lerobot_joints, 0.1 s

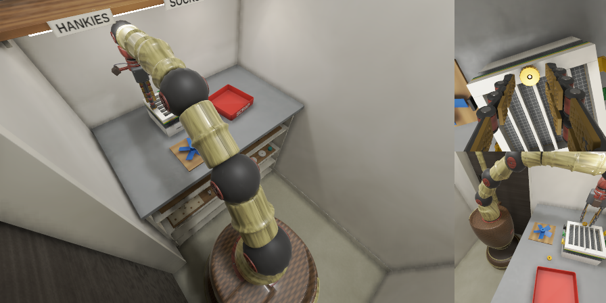R joints 4 40 8 48 0 83 102, 792 -47 961, 0 0 -100, 96 -26 0, 40. Torso joints 29. Base. Camera 36 143 1512, 45 -39 -80, -65 -76 0
{"j1.pos": 3.6, "j2.pos": 40.2, "j3.pos": 8.3, "j4.pos": 47.8, "j5.pos": -0.2, "j6.pos": 83.1, "j7.pos": 101.7, "grip.pos": 30, "t1.pos": 29.4, "forward.pos": 0.0, "left.pos": 0.0, "turn_left.pos": 0.0}

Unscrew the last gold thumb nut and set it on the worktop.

{"j1.pos": 3.6, "j2.pos": 39.6, "j3.pos": 8.9, "j4.pos": 48.8, "j5.pos": 0.1, "j6.pos": 81.8, "j7.pos": 124.7, "grip.pos": 30, "t1.pos": 29.4, "forward.pos": -0.2, "left.pos": 0.0, "turn_left.pos": 0.0}
